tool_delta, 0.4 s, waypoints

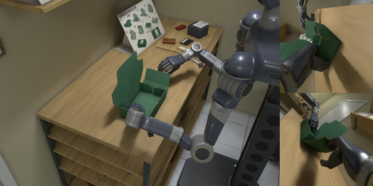R 146 857 1204, -62 76 -17, -54 -58 -61, 47, tips 15 16 124, 21 78 125, 4 78 125, -12 79 122, -28 81 109. L -37 915 912, -44 81 39, -57 8 -82, 3, tips 11 -42 121, 21 -61 124, 3 -59 126, -12 -59 121, -28 -60 109. Base. Camera 1762, 0 64 77, 100 0 0

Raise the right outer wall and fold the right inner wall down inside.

R506587533497493479501t500499500i500500500m500500500r500500500l500500500 L505501509500502500497t507479490i500511496m501510496r501503499l501501500 B500500500
